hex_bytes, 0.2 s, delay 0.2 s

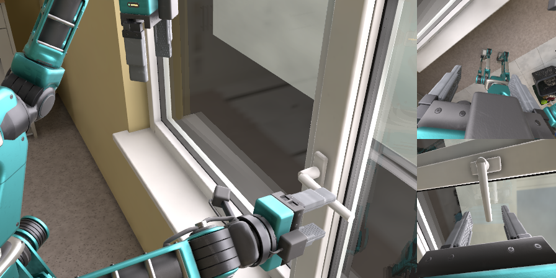R 169 477 522, 80 19 57, 14 -98 13, 56. L -96 300 705, 0 100 0, -29 0 -96, 94. Camera 1551, 0 54 84, 100 0 0

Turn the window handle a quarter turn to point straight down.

7FC7F88BD7F87EF807D33800800800800800800000
